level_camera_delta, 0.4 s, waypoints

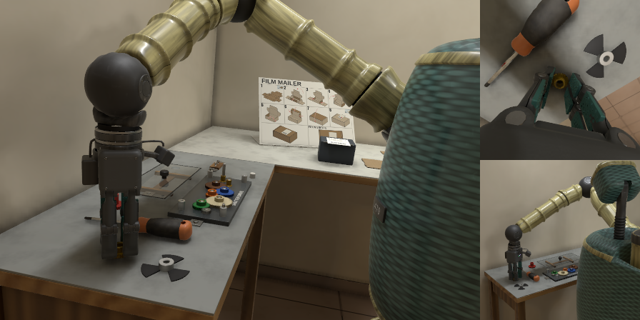R -162 267 494, 0 100 1, 38 1 -93, 30. Base. Camera 293, 2 25 97, 100 -9 0

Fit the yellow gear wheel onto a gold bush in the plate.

R500499500500500500470
